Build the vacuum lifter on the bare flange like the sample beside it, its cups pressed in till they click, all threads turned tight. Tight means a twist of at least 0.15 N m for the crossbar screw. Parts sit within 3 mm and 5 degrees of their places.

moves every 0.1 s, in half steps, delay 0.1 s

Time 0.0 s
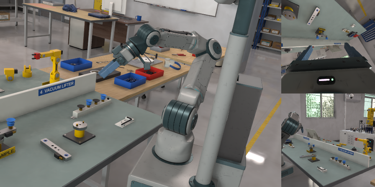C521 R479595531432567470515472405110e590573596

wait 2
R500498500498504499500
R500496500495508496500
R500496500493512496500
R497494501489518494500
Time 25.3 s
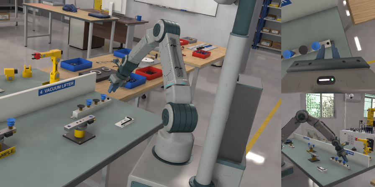C521 R485663669465587535571500570022e539557588

R485542512
R489532509
R491524508
R492516506
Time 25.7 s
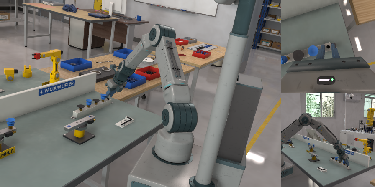C521 R482672672465587535571500570022e536563593

R494512504
R497508501
hold
R500500500
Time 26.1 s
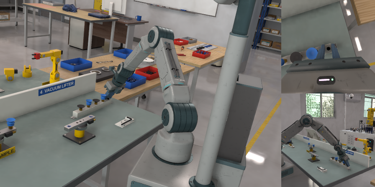C521 R481674672465587535571500570022e535566594

R500500500500500500478
hold
hold
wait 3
R500474500
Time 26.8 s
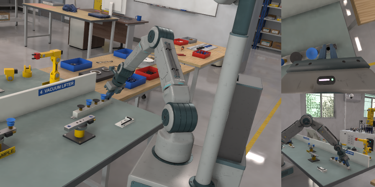C521 R481674672465587535571500570011e535566594

R499450496
R496446475500504500500
R489458450500508500500
R483472425498510499500
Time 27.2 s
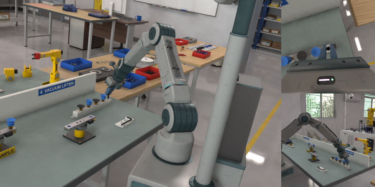C521 R480666670465587536572500570011e534560590

R482480410498512499500
R480486403498512499500
R478486400499514497500
R478486400499514497500
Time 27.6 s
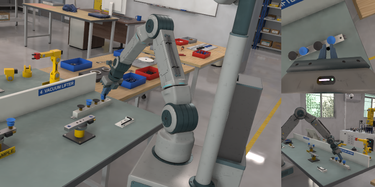C521 R476661652468587538577501563011e529550575

R478486400500514500500
R480486403500514500500
R480486403499512497500
R478486402501512498500
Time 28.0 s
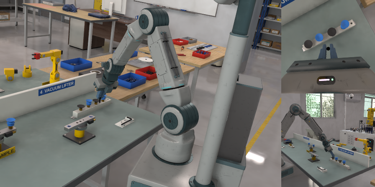C521 R471658630473587541584501555011e520543556

R476486401500514500500e476486401
R476486399500514500500e483488404
R478486400500514500500e490492404
R476486399500514500500e495496406
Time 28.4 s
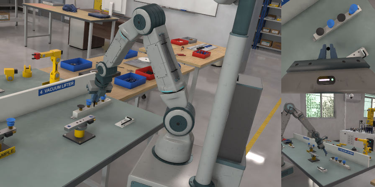C521 R467655608477587543589500546011e515539534

R476486399500514500500e500500405
R476486399502514501500e502504404
R476486401502512501500e506508405
R480490409500512500500e509510417
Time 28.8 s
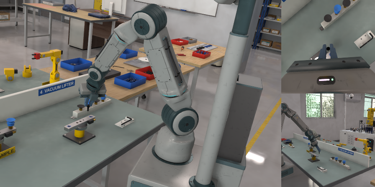C521 R462652587482587546593500536011e515539513

R484494421500510500500e508512431
R489506452502508501500e497512457
R494516479e485512480
R497514495500502500500e489508494
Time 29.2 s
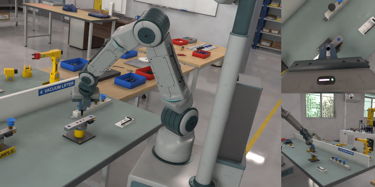C521 R458651570485587548596500529011e516541498

Re496502501
hold
hold
hold
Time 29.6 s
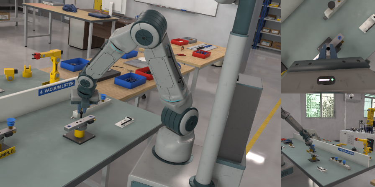C521 R458653570486587548596500528011e514542498

R501512498497500501500
R499524497497500503500
R498524499
R500518500
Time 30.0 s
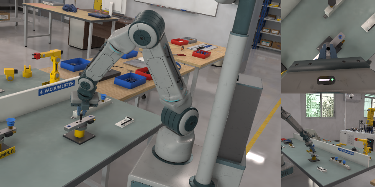C521 R458656570485587547596502527011e513543498

R500518500498500499500
R500520500
R500518500
R500514500
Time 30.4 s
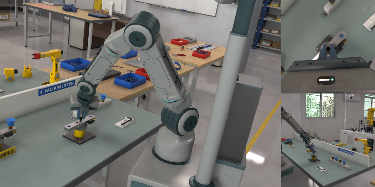C521 R458660570485587546596502527012e510544499

hold
R502506501
hold
hold
hold
